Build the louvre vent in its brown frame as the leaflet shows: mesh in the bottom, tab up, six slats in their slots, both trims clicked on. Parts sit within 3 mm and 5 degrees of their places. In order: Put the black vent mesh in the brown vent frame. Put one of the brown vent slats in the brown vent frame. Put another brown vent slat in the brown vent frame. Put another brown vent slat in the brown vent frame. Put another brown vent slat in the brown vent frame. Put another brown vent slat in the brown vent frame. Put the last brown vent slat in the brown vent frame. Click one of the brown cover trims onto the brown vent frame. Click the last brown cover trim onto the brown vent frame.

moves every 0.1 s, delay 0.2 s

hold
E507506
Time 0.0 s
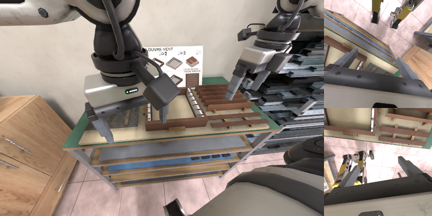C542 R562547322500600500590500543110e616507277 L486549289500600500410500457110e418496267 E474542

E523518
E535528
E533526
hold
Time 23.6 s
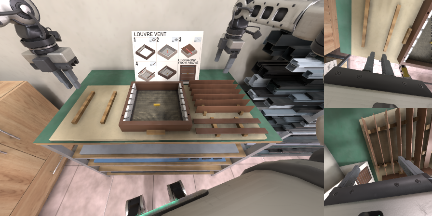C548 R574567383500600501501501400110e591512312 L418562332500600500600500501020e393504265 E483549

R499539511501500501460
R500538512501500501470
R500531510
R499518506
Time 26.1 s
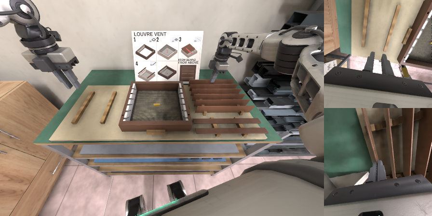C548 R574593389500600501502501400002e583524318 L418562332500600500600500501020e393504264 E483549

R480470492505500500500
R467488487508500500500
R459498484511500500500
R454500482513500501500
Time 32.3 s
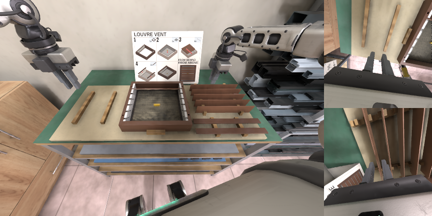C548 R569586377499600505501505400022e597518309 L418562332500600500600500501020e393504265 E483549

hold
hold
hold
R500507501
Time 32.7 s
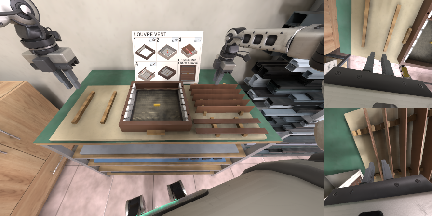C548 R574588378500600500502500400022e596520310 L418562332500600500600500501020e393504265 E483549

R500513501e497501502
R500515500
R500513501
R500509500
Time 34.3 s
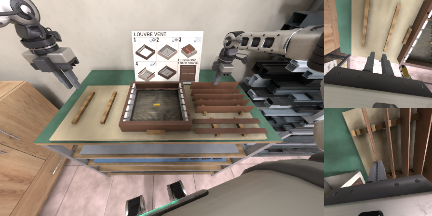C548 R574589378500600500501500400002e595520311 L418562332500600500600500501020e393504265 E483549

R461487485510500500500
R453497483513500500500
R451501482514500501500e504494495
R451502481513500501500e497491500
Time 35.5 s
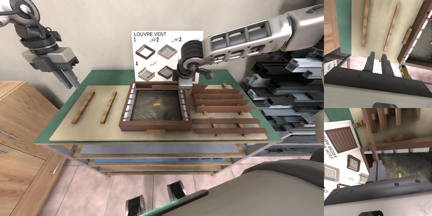C548 R518580357499586552501552414002e587509313 L418562332500600500600500501020e393504265 E483549

R454501482513500501500
R464505490510500501500
R476509500507500501500
R488509504504500500500
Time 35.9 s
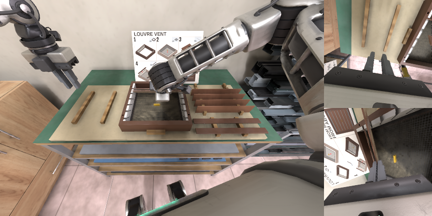C548 R497580349499574567501567426002e565508321 L418562332500600500600500501020e393504265 E483549

R497506504
R500503504
R501502503
hold
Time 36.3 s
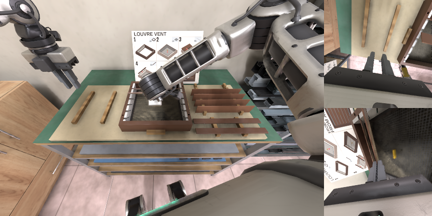C548 R493584350499570571501571430002e556511323 L418562332500600500600500501020e393504265 E483549

R500500501
hold
R500500500
hold
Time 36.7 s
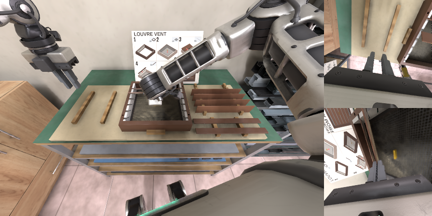C548 R493584351499571571501571429002e556512323 L418562332500600500600500501020e393504265 E483549

hold
R500502502
R499505505
R499509509
R500512512
R500515515e498508502
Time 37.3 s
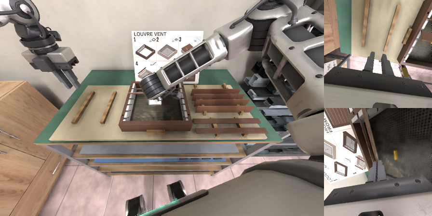C548 R492586353499571571501571429002e556512323 L418562332500600500600500501020e393504265 E483549

R500516517e498509502
R500515514e496507501
R500511510e499507501
R500505505e499503500
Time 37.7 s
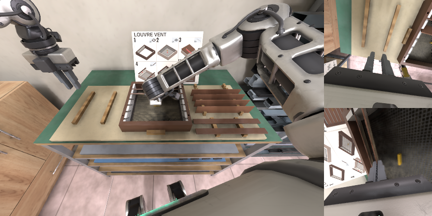C548 R493593359499571571501571429002e555517324 L418562332500600500600500501020e393504265 E483549

R500501502
hold
hold
R500501500500500500510
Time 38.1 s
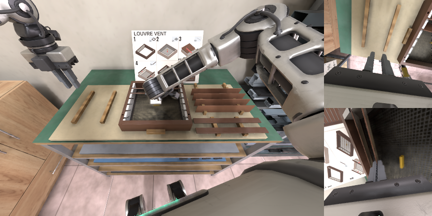C548 R492594362499570571501571430002e554517324 L418561332500600500600500501020e393504265 E483549

hold
hold
hold
R500499499
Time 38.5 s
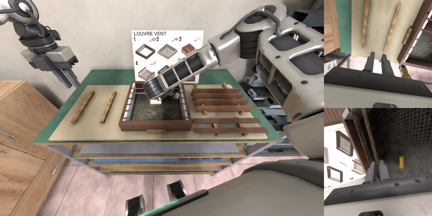C548 R492594361499571571501571429012e554517324 L418561332500600500600500501020e393503264 E483549

R500494494
R502487488499500500510
R508478481498500500500
R517474478496500500500
R532483489491500500500
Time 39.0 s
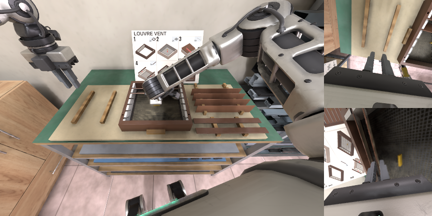C548 R493591359499571570501570429014e555515324 L418561332500600500600500501020e393504264 E483549

R547496504487500500500
R553502511485500500500
R553502511485500499500e551497480
R552501510485500500500e547504478
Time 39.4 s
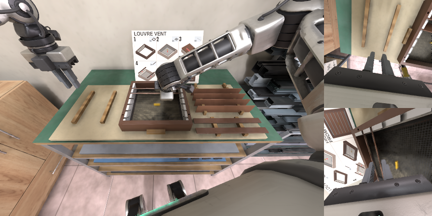C548 R506584354499579561501561421022e572510320 L418561332500600500600500501020e393504265 E483549

R552501510485501500500e543514478
R553501511485500499500e536512478
R553500511486500499500e526507481
R553500511486500499500e520506484
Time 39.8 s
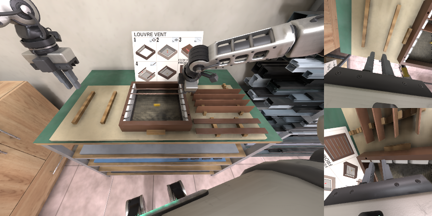C548 R530586359499591541501541409022e594513310 L418562332500600500600500501020e393504265 E483549

R553500510485500499500e514505488
R552500510485500500500e508503493
R551501510486499500500
R544504509489499499500
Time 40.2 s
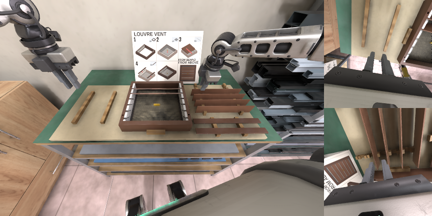C548 R554585364500598520501520402022e604516303 L418562332500600500600500501020e393504265 E483549

R533507507491500499500
R517507504
R505504501
R501502500500500499500
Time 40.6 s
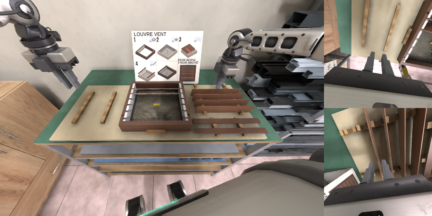C548 R573587368500600501501501400022e604518303 L418562332500600500600500501020e393504265 E483549

hold
hold
R500500500500500500500
R500501500
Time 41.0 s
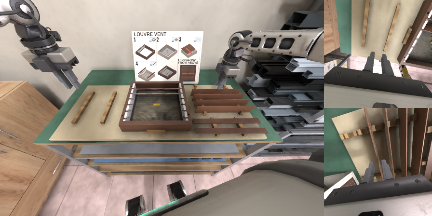C548 R574588368500600500501500400022e604518304 L418562332500600500600500501020e393504265 E483549

R500506500
R500512500
R500515500
R500514500
R500508500
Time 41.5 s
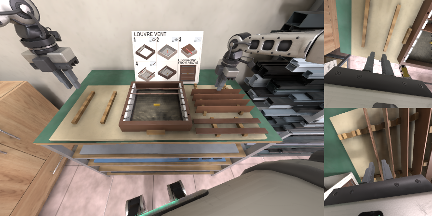C548 R574591368500600500501500400022e603519304 L418562332500600500600500501020e393504265 E483549

hold
hold
R500500500500500500478
hold
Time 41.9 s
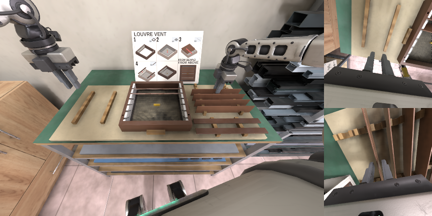C548 R574595368500600500501500400022e603520305 L418562332500600500600500501020e393504265 E483549

hold
hold
R500498500
R500492500
R499482500
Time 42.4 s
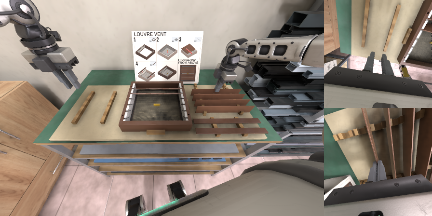C548 R574595368500600500501500400002e603520304 L418562332500600500600500501020e393504265 E483549

R497468499
R493459497502500500500
R477470491506500500500
R461487486510500500500e506493492
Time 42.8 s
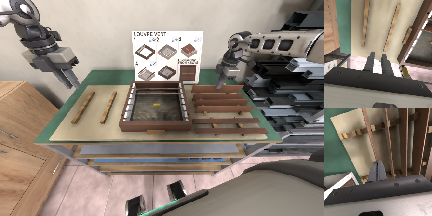C548 R574587368500600500501500400002e604518303 L418562332500600500600500501020e393504264 E483549

R453497483513500500500e503493495
R451500482513500501500
R451501481513500501500
R451502481513500501500
